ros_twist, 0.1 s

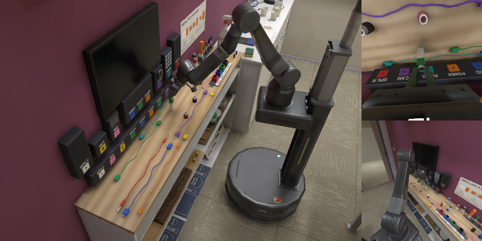R 645 190 109, 41 -7 -91, 17 99 0, 18. Base. Camera 250 1438 1113, 19 -71 -67, -96 -26 0

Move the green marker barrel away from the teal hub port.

twist: {linear: {x: -0.012, y: -0.186, z: 0.044}, angular: {x: 0.00, y: 0.00, z: 0.00}}
gripper: {position: 0.015}
cmd_vel: {linear: {x: 0.000, y: 0.000}, angular: {z: 0.00}}
